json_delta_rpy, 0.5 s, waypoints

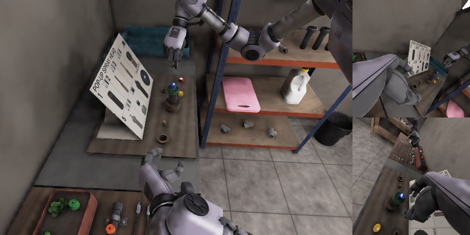R 507 -279 1087, 0 0 -100, 18 98 0, 40, tips 15 19 124, 23 74 125, 5 74 125, -11 40 66, -27 38 59. L 430 192 1083, -23 -87 -43, -97 26 0, 53, tips 15 -13 125, 24 -80 126, 5 -81 125, -11 -40 66, -27 -38 59. Base. Camera 369 481 1563, 11 -68 -73, -98 -21 4

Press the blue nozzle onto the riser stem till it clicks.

{"done": true}
